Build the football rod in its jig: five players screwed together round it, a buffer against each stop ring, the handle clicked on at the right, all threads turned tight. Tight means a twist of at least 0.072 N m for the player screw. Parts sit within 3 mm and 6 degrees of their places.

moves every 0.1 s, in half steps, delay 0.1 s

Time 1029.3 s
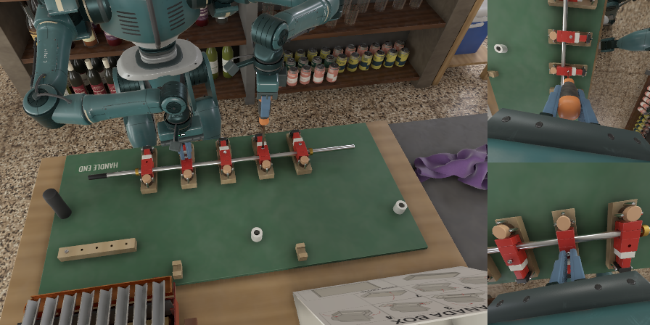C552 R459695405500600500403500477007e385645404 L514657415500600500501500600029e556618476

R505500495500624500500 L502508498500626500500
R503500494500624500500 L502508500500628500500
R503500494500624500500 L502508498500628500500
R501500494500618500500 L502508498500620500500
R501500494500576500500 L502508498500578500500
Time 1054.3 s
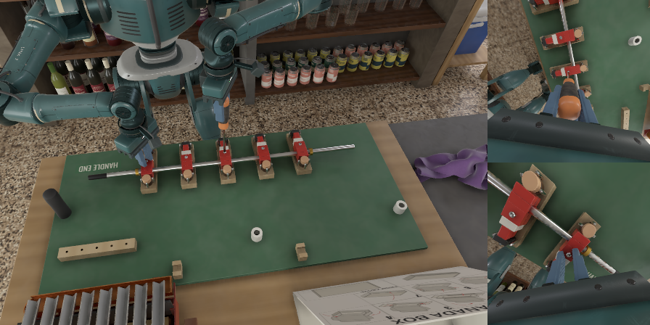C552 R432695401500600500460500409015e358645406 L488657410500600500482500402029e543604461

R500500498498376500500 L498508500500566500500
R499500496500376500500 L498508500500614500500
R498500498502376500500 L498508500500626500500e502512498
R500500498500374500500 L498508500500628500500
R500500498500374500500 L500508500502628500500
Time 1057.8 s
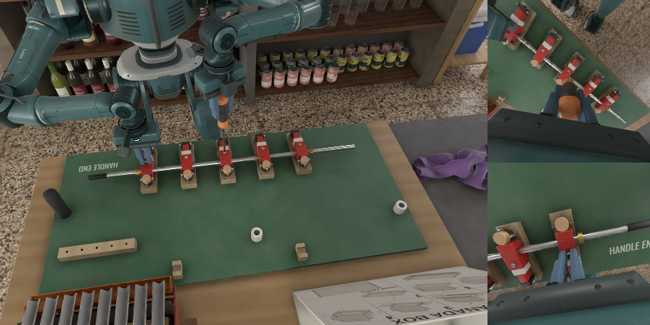C552 R432695401500600500400500496007e358648407 L488656411500600499574501567029e544613459

R502500498502626500500 L498500498500374500500
R502502498500626500500 L500500498500374502500
R503500496500626500500 L498500500500376502500
R503500496500608500510 L500500500500376500500
R502500498500526500508 L500500498500374500500e498484502
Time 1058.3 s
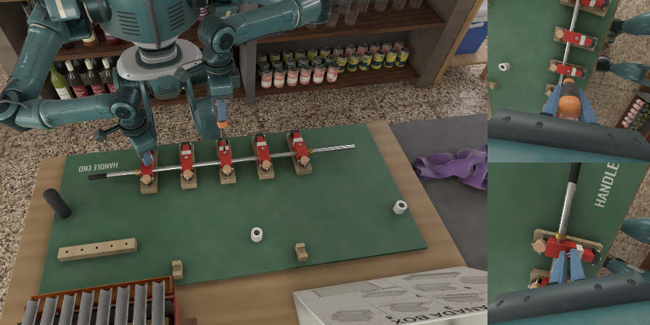C552 R432695401500600500452500588009e359653409 L487656411500600499473501596029e543611459

R502498502500436500500 L501500496500374500500
R500498502500386500500 L500500498500374500500
R500500502500376500500 L500500500500376502500
R498500500500374500500 L500498498500376502500
R498500502500374500500 L502498498500376500500e499484504
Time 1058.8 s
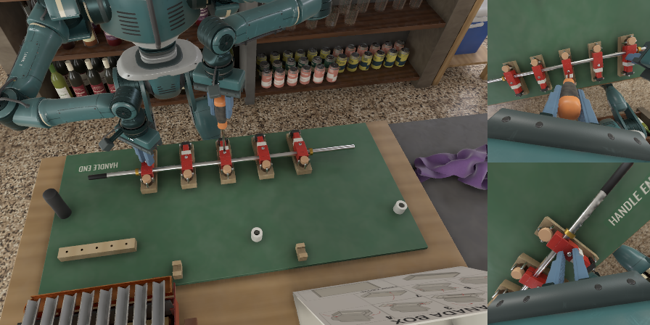C552 R433695401500600500408500540016e359651408 L487656410500600500402500517029e543608460

R498500500500376500500 L502500498500374500500
R498500502500376500500 L502500500500374500500
R500500500500376500500 L502502502500376500500
R498500500500376500500 L502502500500376500500e497482504
R498500500500376500500 L500508500500376500500
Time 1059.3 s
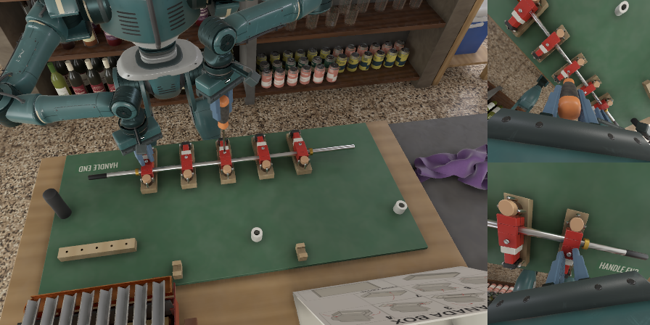C552 R432695401499600500424499435016e358646406 L488656410500600500442500419029e543605461

R498500500500376498500 L500512500500392500500
R498500498500376500500 L500510500500476500500
R498500498500374500500 L500508500500564500500
R500500498500374500500 L500508498500614500500
R500500498500374500500 L498508500500626500500e504516499
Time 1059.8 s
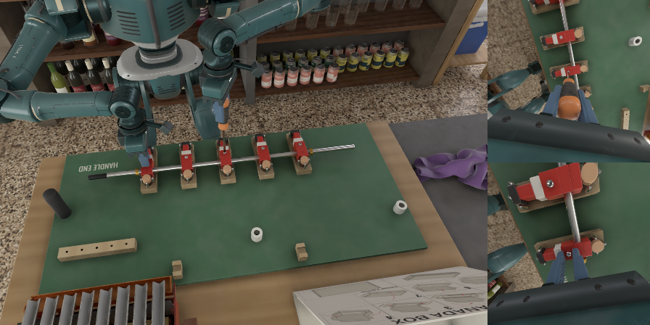C552 R432695401500600499525499403016e357642405 L488657410501600500462500408029e542603461

R500500498500376500500 L498508500502628500500e504516499
R500502498500376500500 L498508500502628500500e501514496
R500502498500376500500 L500508500502626500500e504518499
R502502498500374500500 L500508502500628500500e506516501
R502502498500376500500 L500508502500628500500e502514498
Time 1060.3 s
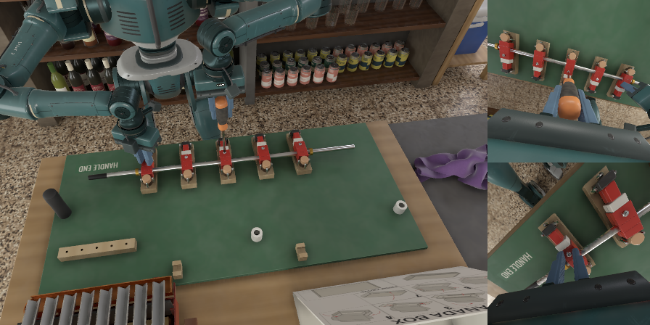C552 R432695400501600499598499480016e357638404 L487657410500600500400500493029e543606460

R502502498500374500500 L500508502500630500500
R500502498500374500500 L500508500502628500500
R500502500500390500484 L500508500502628500500
R500502498500474500500 L500508500500628500500
R500502498500566500500 L502508502500628500500
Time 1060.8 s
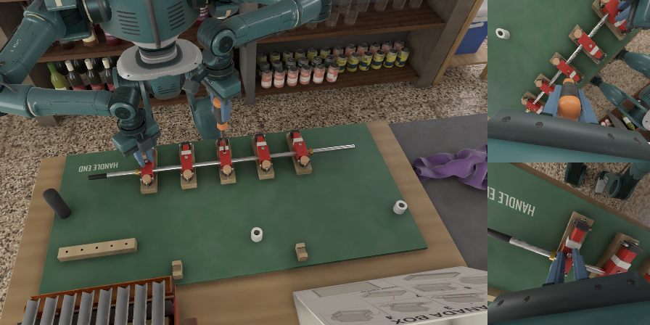C552 R432695401501600500569500573011e357635404 L487657410500600500450500587029e543610459

R500502498500616500500 L502508500500628500500
R500502498500626500500 L502508500500628500500e502508500
R498502498500626500500 L502508500500628500500
R498502498500626500500 L502508500500628500500
R498502500500626500500e498508502 L502508498500628500500
